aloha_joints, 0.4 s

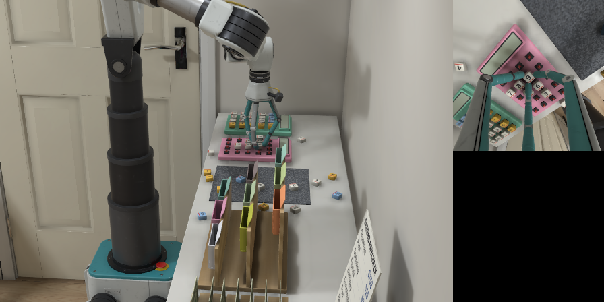R joints 72 22 -115 114 59 -70 -95, 397 18 37, 0 0 -100, -96 -28 0, 23, tips 0 -17 200, 16 10 200, -15 9 200. Torso joints 488. Base. Camera 465 -1842 853, -8 91 -41, 100 9 0
[1.251, 0.383, -2.012, 1.985, 1.034, -1.215, -1.657, 0.13, 0.000, -0.017, 0.200, 0.016, 0.010, 0.200, -0.015, 0.009, 0.200, 0.488, 0.000, 0.000, 0.000]

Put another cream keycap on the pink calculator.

[1.249, 0.382, -2.014, 1.981, 1.032, -1.214, -1.658, 0.15, 0.000, -0.019, 0.200, 0.017, 0.011, 0.200, -0.017, 0.010, 0.200, 0.488, 0.000, 0.000, 0.000]
